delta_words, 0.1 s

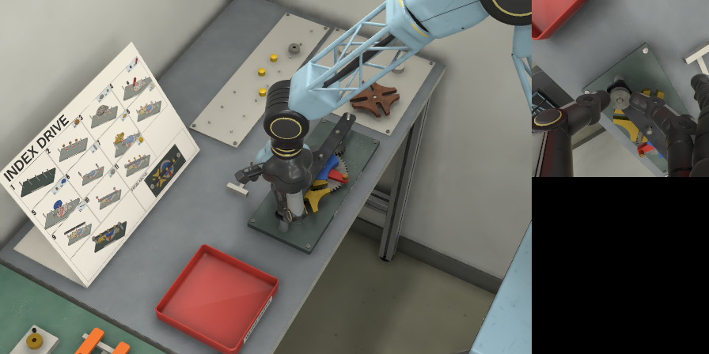R 40 1287 976, 0 100 2, -36 -2 93, 23, tips 0 -25 175, 30 96 176, 0 21 178, -30 96 176. Base. Camera 1371, 0 78 63, 100 0 0

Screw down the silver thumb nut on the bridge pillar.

R left 1 up 1 near 1 cw 23 close 15t500508497i500500500m500487496r500500500 B500500500
